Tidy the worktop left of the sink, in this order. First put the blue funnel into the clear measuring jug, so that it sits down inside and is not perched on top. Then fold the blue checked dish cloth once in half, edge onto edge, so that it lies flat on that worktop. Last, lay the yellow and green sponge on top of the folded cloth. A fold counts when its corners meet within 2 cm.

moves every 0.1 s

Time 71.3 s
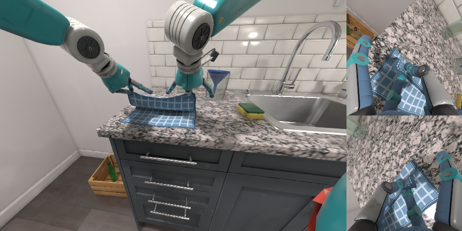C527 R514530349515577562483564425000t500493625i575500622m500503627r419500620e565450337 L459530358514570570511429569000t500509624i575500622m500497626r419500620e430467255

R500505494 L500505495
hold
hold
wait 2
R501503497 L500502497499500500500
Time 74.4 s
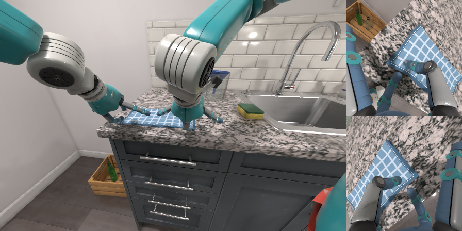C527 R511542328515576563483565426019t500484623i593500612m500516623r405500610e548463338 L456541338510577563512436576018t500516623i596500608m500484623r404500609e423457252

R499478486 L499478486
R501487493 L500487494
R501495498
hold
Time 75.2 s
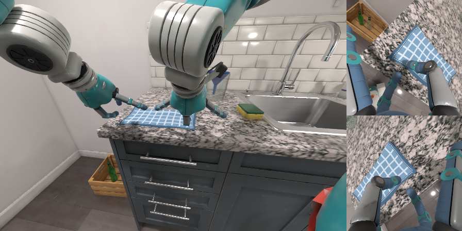C527 R511536325515577563482564426023t500482623i593500612m500518623r405500610e547460338 L455535334511577563512436576023t500518623i596500608m500482623r404500609e420451250

R509498504498504504500t500480500m500520500 L495491497t500520500m500480500
R517498508497508506500t500475500m500526500 L491485496t500519500m500480500
R524497512495512508500t500474500m500528500 L487479494
R528497514494514510500 L484474492
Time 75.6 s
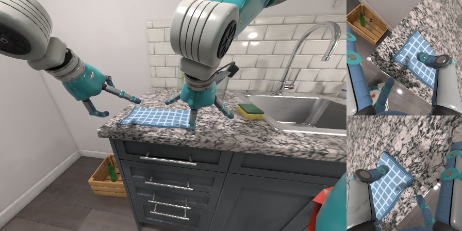C527 R519536329515582556466557426081t500452624i593500612m500546624r405500610e559459339 L451529333511577563512436576063t500539623i596500608m500462623r404500609e418446247

R529497514494515510500e552491495 L482473491
R529496514495515510500e552491491 L483474492
R529496514495515511500e553491486 L485477493
R530497515494515511500 L489483494
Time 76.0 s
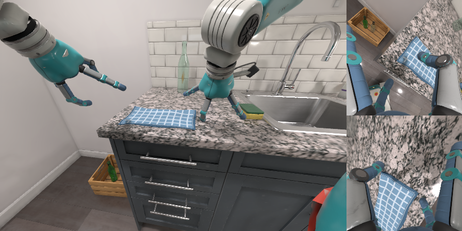C527 R531535335513588546441544432094t500446623i593500612m500553623r405500610e582455335 L443519330510577563512436576066t500540623i596500608m500461623r404500609e413437242

R530497515494515510500 L493488496
R529496515494515510500 L497494498
R529496515494515510500 L499497499
R530497515494516509500
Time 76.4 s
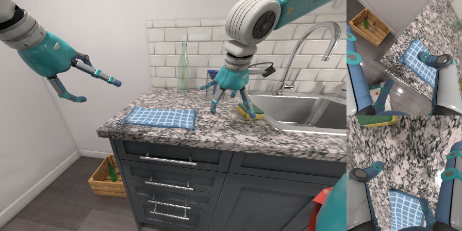C527 R542534341509593536424530442094t500446623i593500612m500554623r405500609e602452324 L442517329510577563512436576066t500540623i596500608m500461623r404500609e412435240

R530497515494517507500
R529497515493517506500
R529497515493517506500
R529496515493517505500
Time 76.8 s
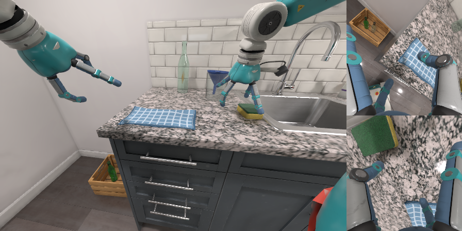C527 R557533348508597523408516465094t500446623i593500612m500554623r405500609e613450315 L442517329510577563512436576066t500540623i596500608m500461623r404500609e412435240

R529496515493517505500
R529497515493517505500
R529497515493517505500
R529498515493517505500
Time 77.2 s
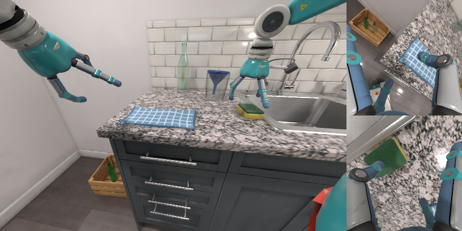C527 R569533355505599511401506488094t500446623i593500612m500554623r405500609e618449309 L442517329510577563512436576066t500540623i596500608m500461623r404500609e412435240

R529499515493516504500
R526504513494515504500
R522509511495512503500
R514512507497508502500
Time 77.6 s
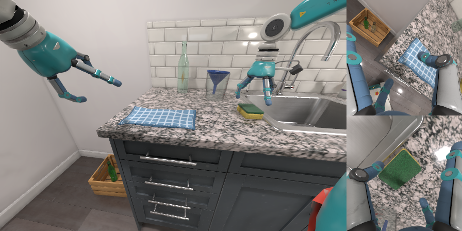C527 R578535359501600502400501507094t500446623i593500612m500554623r405500609e620450307 L442517329510577563512436576066t500540623i596500608m500461623r404500609e412435240

R507511503498504501500
R503506501
hold
hold
hold
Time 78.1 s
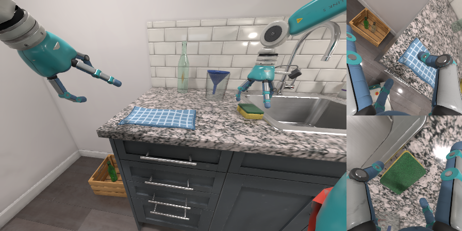C527 R580538360500600500401500510094t500446623i593500612m500554623r405500609e619450309 L442517329510577563512436576066t500540623i596500608m500461623r404500609e412435240

R501502499500501500500t500507500m500495500r499500499
R503506500
R504513501500501500500
R504518501t500501500m500495500
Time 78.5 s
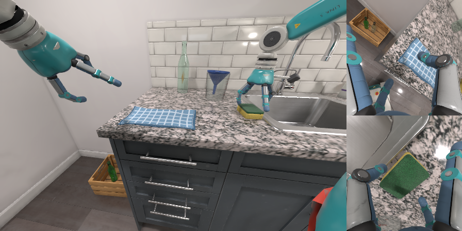C527 R581543361500600500401500512083t500453623i593500612m500549623r405500610e618451310 L442517329510577563512436576066t500540623i596500608m500461623r404500609e412435240

R503520500m500495500
R501520500t500501500m500495500
R501515500t500502500m500495500
R500509500t500503500m500495500
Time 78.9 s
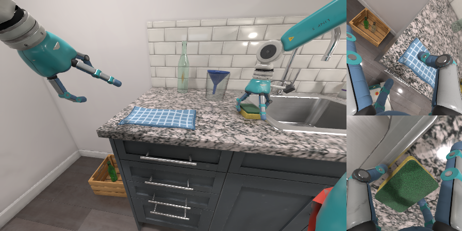C527 R582550361500600500401500512077t500453623i593500612m500544623r405500610e616453313 L442517329510577563512436576066t500540623i596500608m500461623r404500609e412435240

R500503499t500504500m500495500
Rt500505500m500495500
Rt500505500m500495500
Rt500505500m500495500
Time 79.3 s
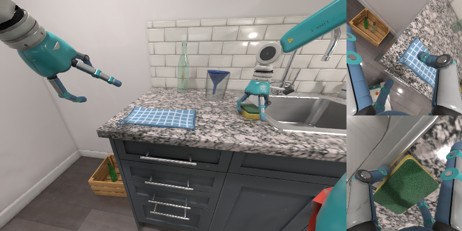C527 R582551361500600500401500512065t500460623i593500612m500538623r405500610e616454313 L442517329510577563512436576066t500540623i596500608m500461623r404500609e412435240

Rt500505500m500495500
Rt500505500m500495500
Rt500506500m500494500
Rt500506500
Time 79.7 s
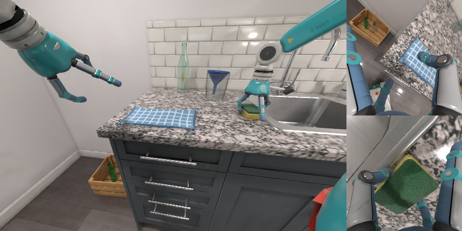C527 R582551361500600500401500512058t500464624i593500612m500535624r405500610e616454313 L442517329510577563512436576066t500540623i596500608m500461623r404500609e412435240

Rt500506499m500494499
R501497499t500507499m500493499
R501488499
R500478499t500506499
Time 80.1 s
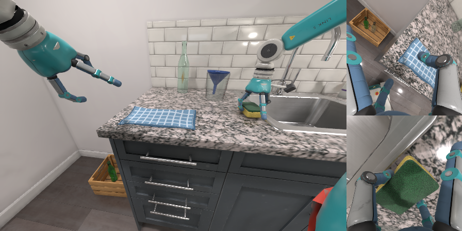C527 R582549361500600500401500512052t500467624i593500612m500533624r405500610e616453312 L442517329510577563512436576066t500540623i596500608m500461623r404500609e412435240

R500473499t500506499m500493499
R501474499
R500484500t500502499m500497499
R500494500t500505499m500492498r499500499
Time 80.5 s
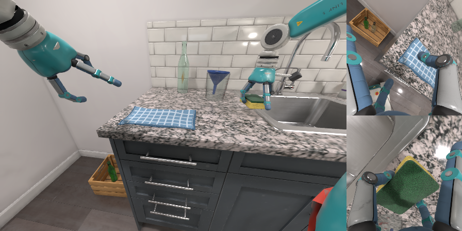C527 R582540361500600500401500512050t500469623i593500612m500532624r405500610e619451309 L442517329510577563512436576066t500540623i596500608m500461623r404500609e412435240

Rt500509497i501500500m500486496r502500501
Rt500512496i497500502m500483494r505500504
Ri495500504m500485495r506500504
R495499499i495500504r504500503
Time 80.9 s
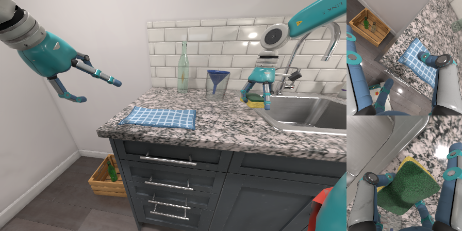C527 R581540361500600500401500512038t500474622i590500614m500526622r413500616e619451309 L442517329510577563512436576066t500540623i596500608m500461623r404500609e412435240

R488499498i494500504r502500502
R475498497t500507498i496500503
R463497497i497500502m500489497
R454498496t500507498i497500502r501500500
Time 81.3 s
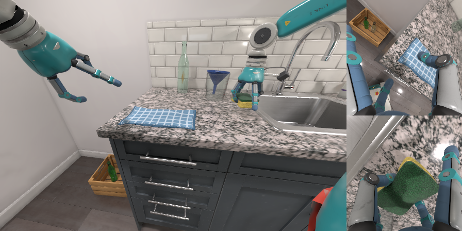C527 R569540360500600500401500512036t500475622i585500617m500524622r415500617e615452313 L442517329510577563512436576066t500540623i596500608m500461623r404500609e412435240

R450498495t500507498i498500501r502500501
R449498495t500508498m500489496r503500502
R449497496i499500501r504500502
R449497495i497500501m500489496
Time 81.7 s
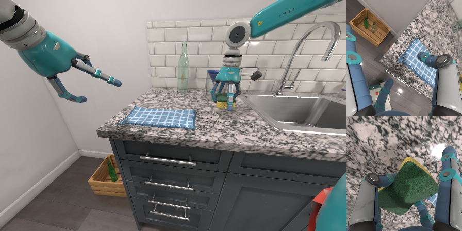C527 R547539358500600500401500512034t500477622i583500618m500524622r419500620e605455323 L442517329510577563512436576066t500540623i596500608m500461623r404500609e412435240

R451497495t500507498i498500501r502500501e466503522
R461498496r503500501
R474498497t500508497i497500501m500489496
R482498497i497500501m500488496r503500501
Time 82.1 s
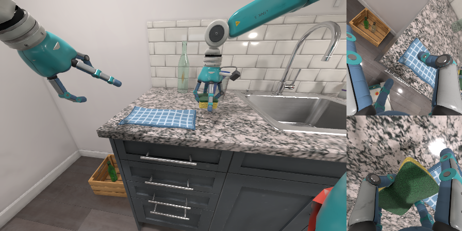C527 R532539357500600500401500512033t500477622i579500620m500523622r422500621e594456330 L442517329510577563512436576066t500540623i596500608m500461623r404500609e412435240

R484498498i497500501r503500501
R482499497500500501500i497500501e482493506
R480499497e472477505
R475498497i498500501e458464504
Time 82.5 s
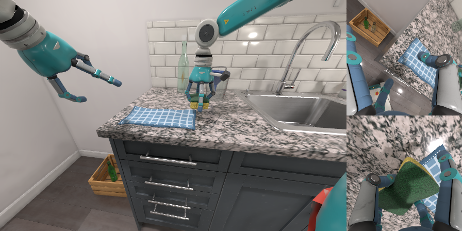C527 R523539356499600500401499512032t500477622i576500621m500522622r425500622e585452333 L442517329510577563512436576066t500540623i596500608m500461623r404500609e412435240

R471496498e451466503
R467496498e451477502
R460498497e449486501
R454498495e447492499
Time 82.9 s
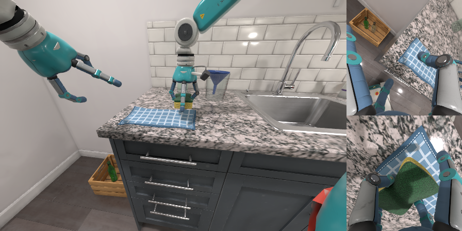C527 R507539355500600500401500512031t500477622i575500622m500522622r425500622e564441334 L442517329510577563512436576066t500540623i596500608m500461623r404500609e412435240

R452499495e450498498
R455503495e455505498
R465509496e464509498
R475515497
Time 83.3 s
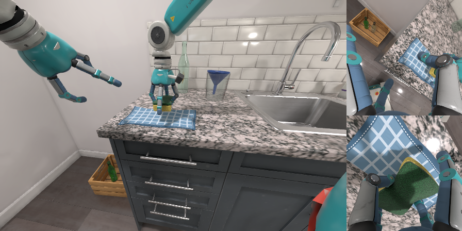C527 R490542354500600500401500512031t500477622i575500622m500522622r425500622e545442333 L442517329510577563512436576066t500540623i596500608m500461623r404500609e412435240

R486519498
R494519499
R499515499
R501509500
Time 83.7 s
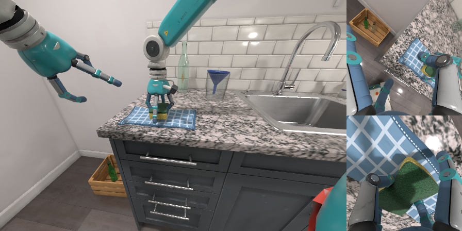C527 R487549353500600500401500512031t500477622i575500622m500522622r425500622e539448333 L442517329510577563512436576066t500540623i596500608m500461623r404500609e412435240

hold
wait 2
Rt500505498i502500499m500492497r498500499
Rt500493501i510500495m500505500r490500495
Rt500479502i518500489m500521502r487500493
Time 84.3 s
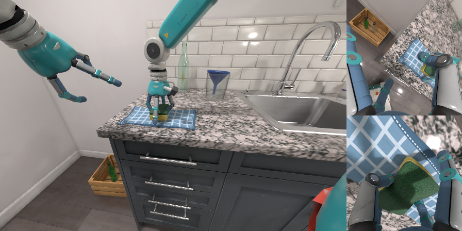C527 R487550354500600500401500512037t500474623i578500621m500525622r422500620e539448334 L442517329510577563512436576066t500540623i596500608m500461623r404500609e412435240

R500499499t500477501m500524501r484500490
Rt500481499i511500492m500521499r487500491
Rt500491499i507500495m500511499
Rt500498499m500504499
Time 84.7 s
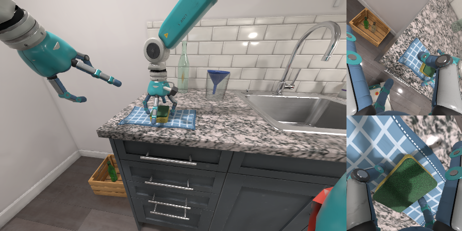C527 R487550354499600500401499512086t500450623i595500610m500549623r405500610e539449334 L442517329510577563512436576066t500540623i596500608m500461623r404500609e412435240

Rt500501500
R501495499m500499500
R501490499
R502481498
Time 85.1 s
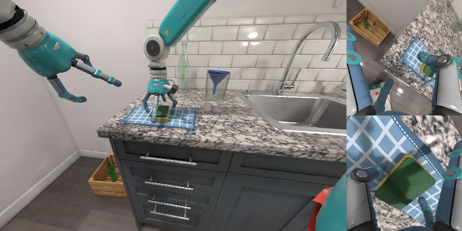C527 R487548353500600500401500512085t500451623i595500610m500549623r404500609e540447333 L442517329510577563512436576066t500540623i596500608m500461623r404500609e412435240

R503470496i502500498
R507463493e511471492
R512460488500500499500e512465488
R519461483e515461485
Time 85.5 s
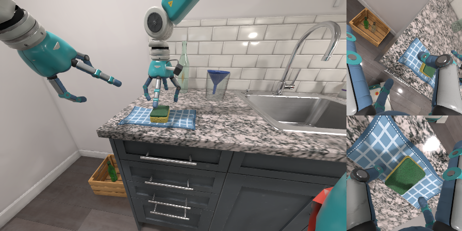C527 R491532350500600501401500512084t500451623i595500610m500549623r404500609e544436330 L442517329511577563512436576066t500540623i596500608m500461623r404500609e412435240

R524463479e519459481
R527465476e521461479
R527469476e523466479
R522474480e520474482
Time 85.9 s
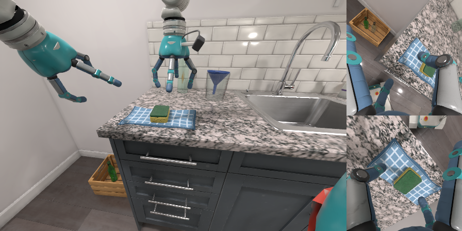C527 R502518341500600501401500512084t500451623i595500610m500549623r404500609e553419322 L442517329510577563512436576066t500540623i596500608m500461623r404500609e412435240

R516482486e515484488
R509490492e508491493
R504495497
R501498499
